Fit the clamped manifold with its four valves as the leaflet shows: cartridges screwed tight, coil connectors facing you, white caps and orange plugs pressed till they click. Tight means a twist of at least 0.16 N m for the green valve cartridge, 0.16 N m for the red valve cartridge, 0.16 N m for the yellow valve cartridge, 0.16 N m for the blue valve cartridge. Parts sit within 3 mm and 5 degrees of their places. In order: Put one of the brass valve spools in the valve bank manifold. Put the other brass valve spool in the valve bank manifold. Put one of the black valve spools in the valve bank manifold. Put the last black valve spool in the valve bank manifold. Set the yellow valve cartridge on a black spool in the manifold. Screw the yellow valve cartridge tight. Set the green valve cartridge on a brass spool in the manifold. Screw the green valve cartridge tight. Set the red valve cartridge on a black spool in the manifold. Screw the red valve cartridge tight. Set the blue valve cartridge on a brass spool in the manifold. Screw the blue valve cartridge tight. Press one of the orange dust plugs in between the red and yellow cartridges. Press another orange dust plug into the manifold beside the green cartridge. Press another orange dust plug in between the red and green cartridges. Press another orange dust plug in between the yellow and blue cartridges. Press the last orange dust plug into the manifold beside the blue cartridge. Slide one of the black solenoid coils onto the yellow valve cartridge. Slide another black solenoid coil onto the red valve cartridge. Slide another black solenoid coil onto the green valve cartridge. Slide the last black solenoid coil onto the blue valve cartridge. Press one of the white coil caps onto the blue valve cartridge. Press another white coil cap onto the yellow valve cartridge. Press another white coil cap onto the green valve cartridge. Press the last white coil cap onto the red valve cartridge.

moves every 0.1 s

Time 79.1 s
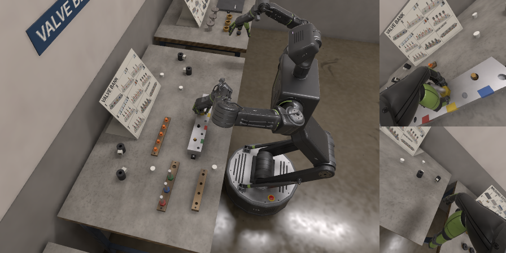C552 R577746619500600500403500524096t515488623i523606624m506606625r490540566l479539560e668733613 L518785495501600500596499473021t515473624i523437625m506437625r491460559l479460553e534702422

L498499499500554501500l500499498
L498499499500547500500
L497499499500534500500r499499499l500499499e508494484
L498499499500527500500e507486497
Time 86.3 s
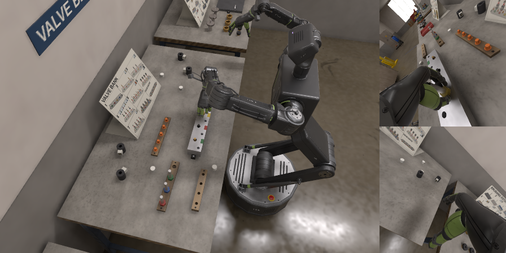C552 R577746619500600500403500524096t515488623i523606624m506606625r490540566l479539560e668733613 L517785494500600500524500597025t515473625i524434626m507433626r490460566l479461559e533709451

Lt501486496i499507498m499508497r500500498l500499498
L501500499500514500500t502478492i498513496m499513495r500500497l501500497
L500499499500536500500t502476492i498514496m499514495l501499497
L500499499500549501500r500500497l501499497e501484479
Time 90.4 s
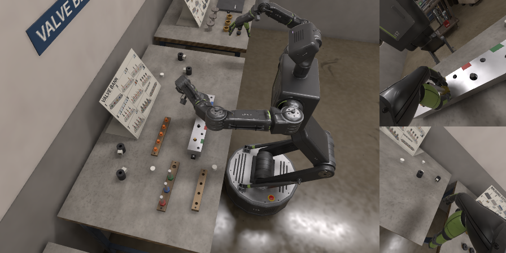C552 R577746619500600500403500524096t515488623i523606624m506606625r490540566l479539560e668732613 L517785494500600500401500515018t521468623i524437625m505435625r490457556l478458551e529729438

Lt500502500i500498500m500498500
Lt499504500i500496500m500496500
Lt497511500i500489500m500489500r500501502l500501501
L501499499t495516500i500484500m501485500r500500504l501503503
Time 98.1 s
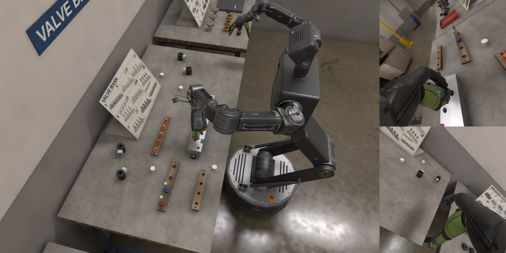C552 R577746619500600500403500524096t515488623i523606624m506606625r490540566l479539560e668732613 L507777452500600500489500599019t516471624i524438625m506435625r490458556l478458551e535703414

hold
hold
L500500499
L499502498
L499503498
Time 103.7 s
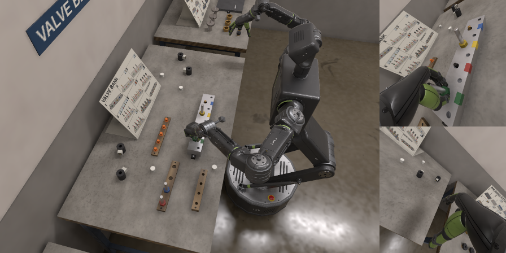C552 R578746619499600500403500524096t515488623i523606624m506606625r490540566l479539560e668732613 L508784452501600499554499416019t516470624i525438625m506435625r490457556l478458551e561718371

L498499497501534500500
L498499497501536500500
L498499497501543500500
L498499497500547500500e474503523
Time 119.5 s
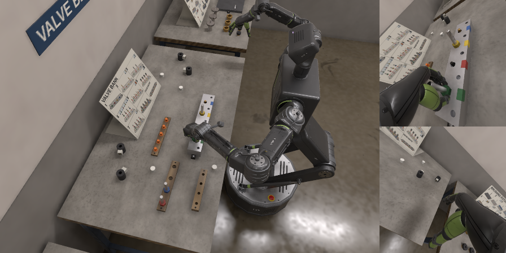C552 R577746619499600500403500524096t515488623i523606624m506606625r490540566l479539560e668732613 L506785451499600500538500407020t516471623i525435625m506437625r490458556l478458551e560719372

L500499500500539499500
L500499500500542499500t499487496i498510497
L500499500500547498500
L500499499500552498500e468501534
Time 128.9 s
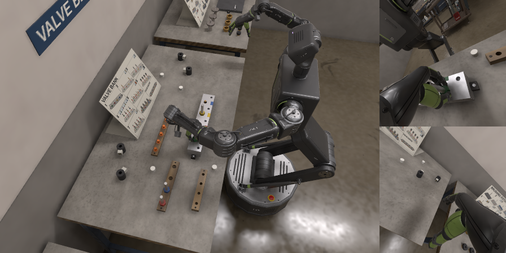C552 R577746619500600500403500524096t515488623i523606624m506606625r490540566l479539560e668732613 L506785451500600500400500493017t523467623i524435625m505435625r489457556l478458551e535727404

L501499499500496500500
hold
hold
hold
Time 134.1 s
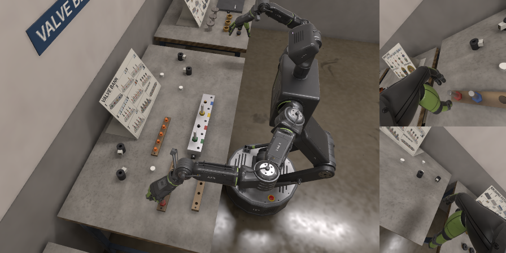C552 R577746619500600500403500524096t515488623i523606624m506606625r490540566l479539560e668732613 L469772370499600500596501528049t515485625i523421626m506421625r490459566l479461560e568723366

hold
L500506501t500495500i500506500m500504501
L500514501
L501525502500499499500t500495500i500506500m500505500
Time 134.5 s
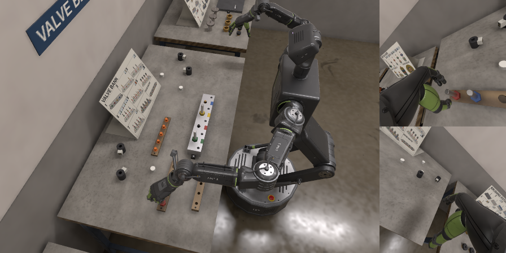C552 R577746619500600500403500524096t515488623i523606624m506606625r490540566l479539560e668732613 L469776370500600500596500528040t515481625i523427626m506424626r490459566l479461560e568724366

L500532502t500496500i500506500m500506500
L500534501t500496500i500506500m500506500
L500531500t500496500i500506500m500505500
L500523500t500495500i500506500m500506500
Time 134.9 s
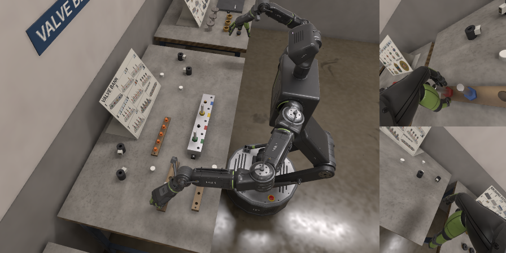C552 R577746619500600500403500524096t515488623i523606624m506606625r490540566l479539560e668732613 L469791370501600500596499529029t515477625i523434626m506431626r490459566l479461560e566727367

L500515501t500495500i500506500m500506500
L501507501t500495500i500501500m500506500
Lt500498499m500501499
Lt500492498i499507498m500505498r500500499l500500499
Lt501484495i499512497m500510496r500500497l500500497
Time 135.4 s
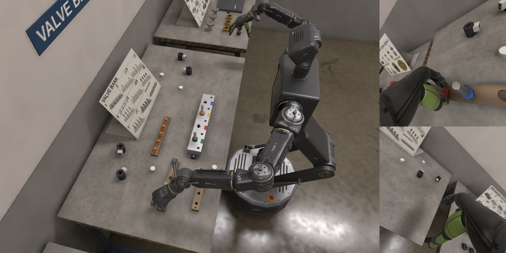C552 R577746619500600500403500524096t515488623i523606624m506606625r490540566l479539560e668732613 L469794371500600500596500529023t515473624i524435626m506434626r490459566l479461560e566727367

Lt502478493i498515495m499513495l501500497
Lm499513495r500500497
Li498511496r500500497l501499497
L501499499m500513495
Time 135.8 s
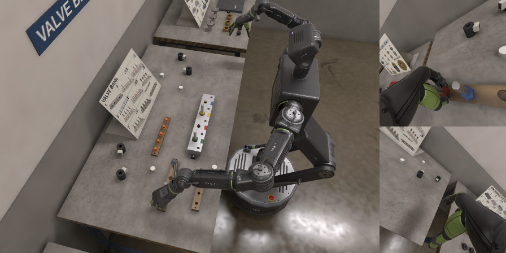C552 R577746619500600500403500524096t515488623i523606624m506606625r490540566l479539560e668732613 L469794371500600500596500529019t516471624i524439625m506435625r490460562l479461556e566728367

L501497499r500500497l500500498
L501488499r500499497l500500498
L501474500500499500500
L501456501500495500500e504488499
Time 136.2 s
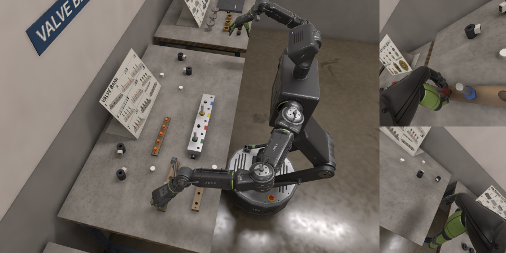C552 R577746619500600500403500524096t515488623i523606624m506606625r490540566l479539560e668732613 L469789370501600500596499530019t516471624i524439625m506435625r490459558l479460553e567727367

L502445504500490500500r500499498l500499498e502485500
L507449518500487500500
L514461535500486500500
L519475549499484500500t500479493r499499499l500499499
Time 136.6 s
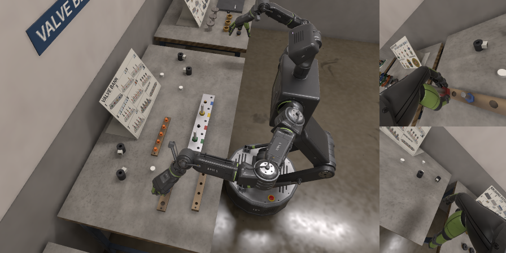C552 R577746619500600500403500524096t515488623i523606624m506606625r490540566l479539560e668732613 L472769378500600500589500546019t516471624i524440625m506435625r490458557l478459551e568722366

L521486556499483500500
L522491558500482500500e481488514
L523493558501481499500e478484518
L523493559500481499500
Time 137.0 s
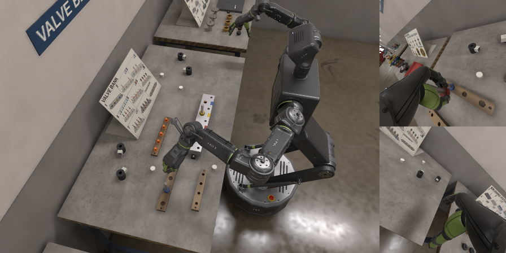C552 R577746619500600500403500524096t515488623i523606624m506606625r490540566l479539560e668732613 L482764402500600500574500568019t516471624i524440625m506435625r490457556l478458551e561717371

L523493559500481499500
L523492558500481499500
L523493558500481499500e469478541
L524494560501481499500e473466548
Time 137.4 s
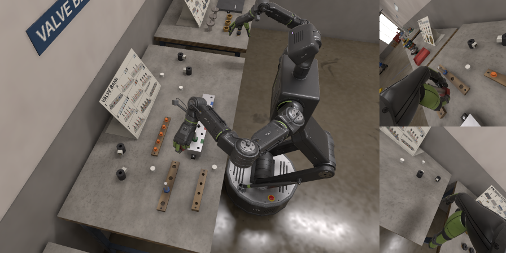C552 R577746619500600500403500524096t515488623i523606624m506606625r490540566l479539560e668732613 L492761427500600499551500586019t516471624i524440625m506435625r490457556l478458551e548710386

L524493560501481499500e478460555
L524495559500482499500e484459561
L524498558500482500500e488466563
L524506556500483500500e490478563
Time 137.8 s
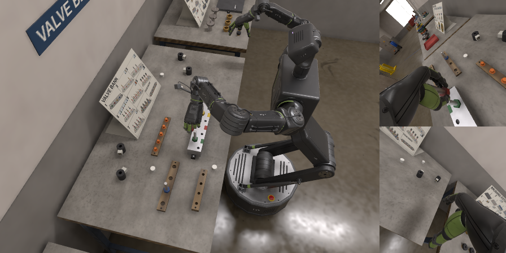C552 R577746619500600500403500524096t515488623i523606624m506606625r490540566l479539560e668732613 L502760452500600499526501597018t516471624i524440625m506435625r490457556l478458551e541694411

L522517553501485499500e490492559
L518529543501487499500e488508548
L514536532501489499500e487519538
L509531520501493499500
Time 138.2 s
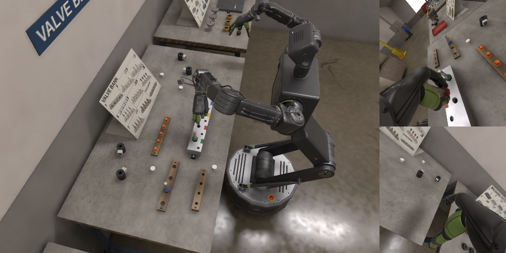C552 R577746619500600500403500524096t515488623i523606624m506606625r490540566l479539560e668732613 L510771471500600499505501600018t516471624i524441625m506435625r490457556l478458551e536695432

L505521509501496500500
L503510503
hold
hold
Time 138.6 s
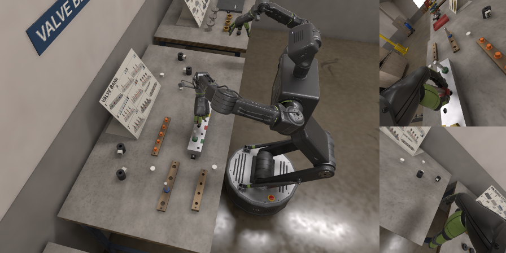C552 R577746619500600500403500524096t515488623i523606624m506606625r490540566l479539560e668732613 L511777474500600500502500600018t516471624i524441625m506435625r490457556l478458551e534699436

Li498508498m500513494
hold
hold
L500499498
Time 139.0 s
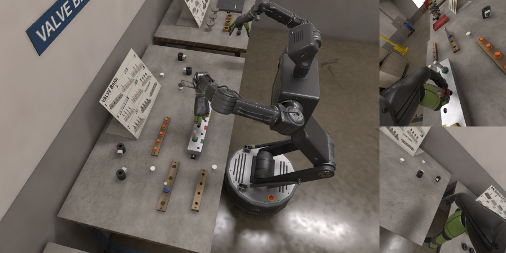C552 R577746619500600500403500524096t515488623i523606624m506606625r490540566l479539560e668732613 L511777474500600500502500600018t516471624i524440625m507435625r490457556l478458551e534699435

hold
L501499498
hold
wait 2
L500499498
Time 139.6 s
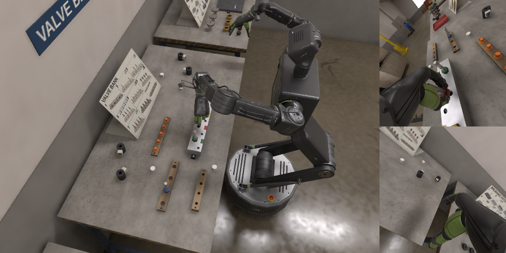C552 R577746619500600500403500524096t515488623i523606624m506606625r490540566l479539560e668732613 L511777474500600500502500600018t516471624i524441625m507435625r490457556l478458551e534699435

L500501496
L501503495
L501503495
L501502497
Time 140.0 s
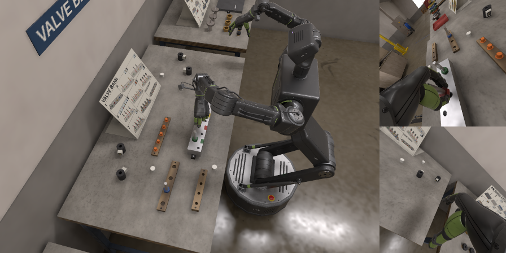C552 R577746619500600500403500524096t515488623i523606624m506606625r490540566l479539560e668732613 L511778472500600500502500600018t516471624i524440625m507435625r490457556l478458551e534699434

L501502499
L502502499
L502503498
L501504498
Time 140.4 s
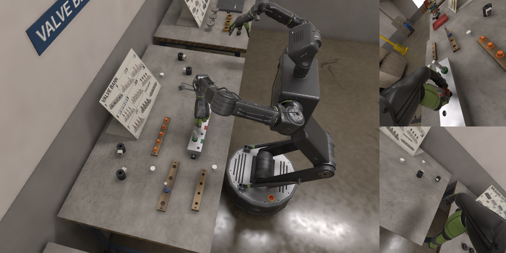C552 R577746619500600500403500524096t515488623i523606624m506606625r490540566l479539560e668732613 L511780472500600500502500600018t516471624i524441625m507435625r490457556l478458551e534700434

L500504499
L500504499
L500504499
L501504498
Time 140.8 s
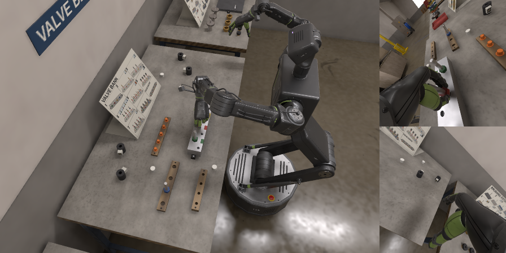C552 R577746619500600500403500524096t515488623i523606624m506606625r490540566l479539560e668732613 L511782472500600500502500600018t516471624i524441625m507435625r490457556l478458551e533701434

L501504498
L501504499
L501505499
hold
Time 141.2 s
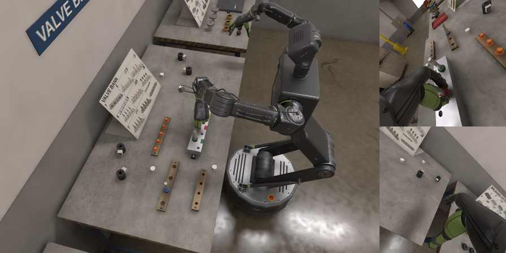C552 R577746619500600500403500524096t515488623i523606624m506606625r490540566l479539560e668732613 L511784472500600500502500600018t516471624i524441625m507436625r490457556l478458551e533702435

hold
L501501499500521500500
L500501499500543500500e505488489
L500501499500551500500
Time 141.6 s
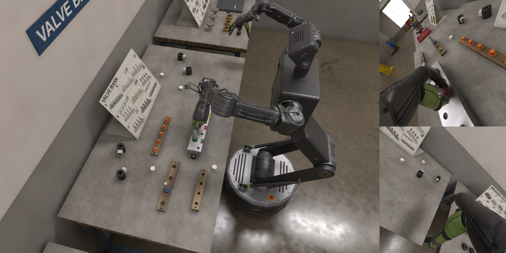C552 R577746619500600500403500524096t515488623i523606624m506606625r490540566l479539560e668732613 L511784473500600500541500591018t516471624i524441625m507436625r490457556l478458551e534700432

L500500499500551500500
L499500499500551500500e505499465
L498500498500552500500
L499500498500552500500e508512452
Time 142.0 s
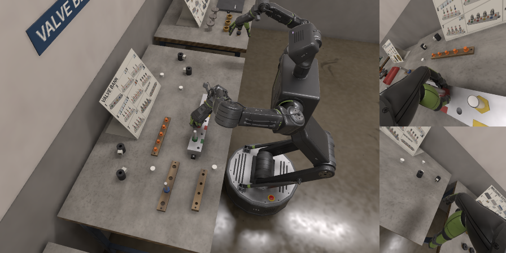C552 R578746619499600500403499524096t515488623i523606624m506606625r490540566l479539560e668732613 L511784473501600500593499537018t517472624i524442625m507437624r490457556l478458551e537698418

L499500498499551501500i499505498m499510496
L498500498500551501500e515523445
L498500498500551501500
L498500497500548501500
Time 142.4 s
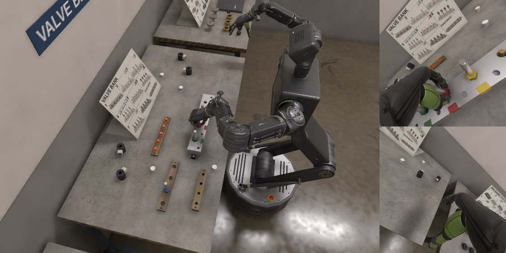C552 R578746619499600500403499524096t515488623i523606624m506606625r490540566l479539560e668732613 L512784474502600499593498462018t519472624i524441625m506438624r490457556l478458551e542706396

L498501497500545501500t496477493i499506498
L497501497500539500500e513497483
L497501497500533500500
L497501497500529501500
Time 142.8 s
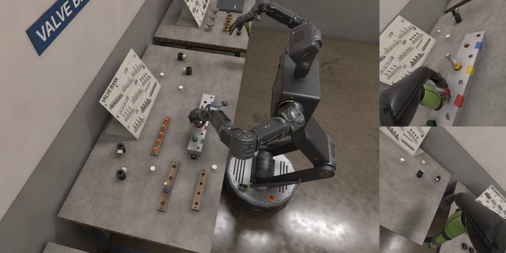C552 R578746619499600500403499524096t515488623i523606624m506606625r490540566l479539560e668732613 L513784474501600499559498420017t519471624i524441625m506437624r490457556l478458551e548705388

L497501497500527501500t494478492e501511494
L496501497501528500500e499525491
L497501497501530500500e497534492
L497500498501530500500e495535496
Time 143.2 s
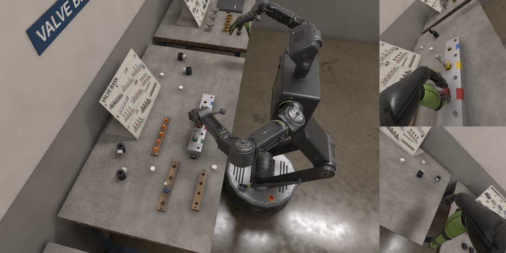C552 R578746619499600500403499524096t515488623i523606624m506606625r490540566l479539560e668732613 L513784473500600499521499402017t518471624i524440625m506436625r490457556l478458551e548714385

L497500498500534500500e492536502
L497501498500543500500t493479492i498508497
L497501498501549500500
L497500498501552499500
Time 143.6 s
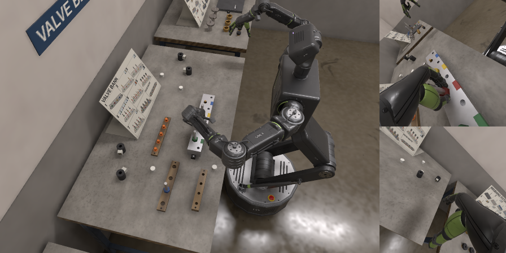C552 R578746619499600500403499524096t515488623i523606624m506606625r490540566l479539560e668733613 L513784473500600499458499409018t516470624i524440625m506436625r490457556l478458551e542726390

L497500498501552499500
L497500499501552500500e478504543
L497500500500552500500e482497544
L498500500500552500500e483494547
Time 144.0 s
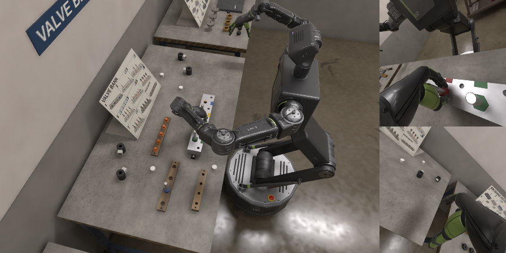C552 R577746619499600500403500524096t515488623i523606624m506606625r490540566l479539560e668732613 L512784472501600500407500464018t515470624i524440625m506435625r490457556l478458551e533728407

L498500500500552500500
L499500500500552500500e491495539
L500500501500542500500e494487532
L501499501500522500500t499479493i499506498m500513495
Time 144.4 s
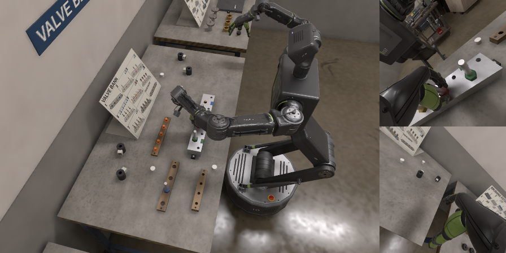C552 R577746619500600500403500524096t515488623i523606624m506606625r490540566l479539560e668732613 L512784472501600500404501528018t514471624i524441625m506435625r490457556l478458551e529724422

L501499501500507500500
hold
hold
L501499499
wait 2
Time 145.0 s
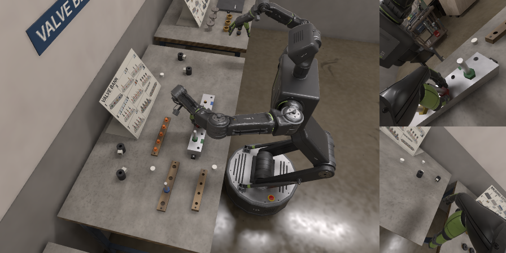C552 R577746619500600500403500524096t515488623i523606624m506606625r490540566l479539560e668732613 L511784472501600500405501530018t514471624i524441625m507435625r490457556l478458551e529724424

hold
L501499499
hold
Lt500479493
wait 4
Lt501479493
Lt501482495m499511496
L501499499500498500500t500492498i499502499m499505498
L501500500500496500500t500501500i500499500m500499500
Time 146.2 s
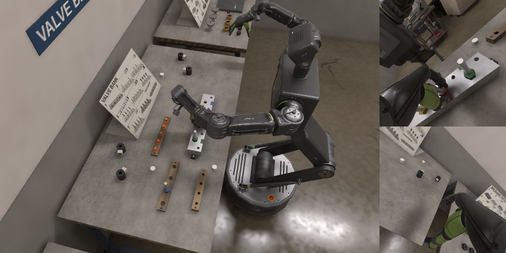C552 R577746619500600500403500524096t515488623i523606624m506606625r490540566l479539560e668732613 L512784471501600500404501529019t514472624i524441625m507435625r490457556l478458551e529724423

Lt500502500i500497500m500497500
L501500500500497501500t500504500i500495500m501496500
L501500500500481501500t500508500i500487500m500491500r500501502l500501503
L501499499500460500500i500486500m500494500r500502506e505502474
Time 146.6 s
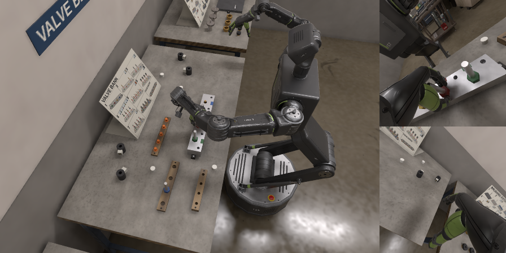C552 R577746620500600500403500524096t515488623i523606624m506606625r490540566l479539560e668732613 L512784472500600499400500507033t514478624i524431625m507427625r490458557l478459552e530724421

L500499498500448500500t501504500i500489500m499497500r500500505l501502506
L500499498500445501500i500498500r500500503e513500456
L501499499501445501500i500502500r500500502l500500503
L501498499501445500500r500500502l500500502e521495453
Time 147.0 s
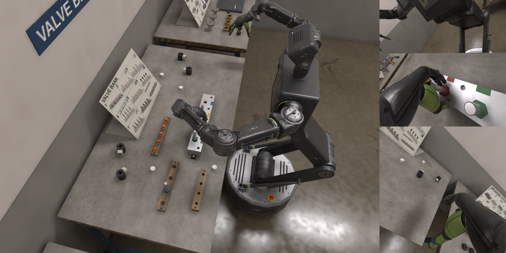C552 R577746619500600500403500524096t515488623i523606624m506606625r490540566l479539560e668732613 L512785472500600499427499432039t515480624i524426625m506426625r490459562l478460557e535725404

L500498499501445500500r500500502
L500499499501445501500r500500502e525490460
L500499499501450501500l501500501
L500498499501457501500l501500501e518480480
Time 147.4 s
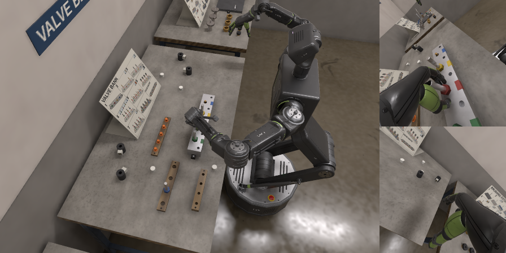C552 R577746619500600500403500524096t515488623i523606624m506606625r490540566l479539560e668732613 L512784472501600499495499400039t515480624i524427625m506426625r490459564l479461559e544721387

L500499499500462501500r500501501
L501499500500465501500
L501499500501468500500r500501501
L500499500501470500500e503492499
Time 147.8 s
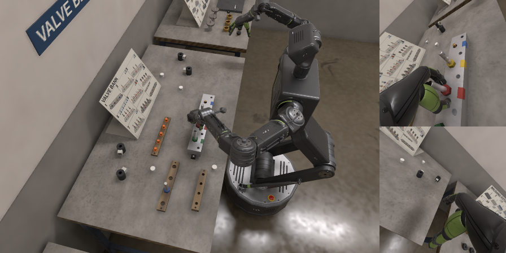C552 R577746619500600500403500524096t515488623i523606624m506606625r490540566l479539560e668732613 L512784472501600499543499410039t515480624i524427625m506426625r490460566l479461559e549712384

L500500499500469500500e500506498
L500499499500466501500e497517498
L499499499501463501500e493523502
L498498500501459501500e487521510
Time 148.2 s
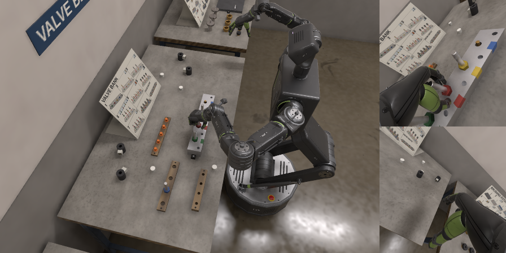C552 R577746619500600500403500524096t515488623i523606624m506606625r490540566l479539560e668732613 L512784472501600500582499443039t515480624i524427625m506426625r490460566l479461559e548717384

L499499500501453500500
L500499501500449500500
L500499501500446500500e472496548
L500500501500445500500e475491552
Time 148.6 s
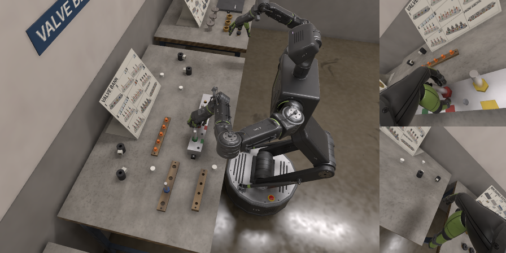C552 R577746619500600500403500524096t515488623i523606624m506606625r490540566l479539560e668732613 L512784473501600501599499517039t515480624i524427625m506426625r490460566l479461559e538720398

L501500500499445500500
L502500500499445499500e484488553
L502499500499446499500e491472553
L501499499499445499500e498464551
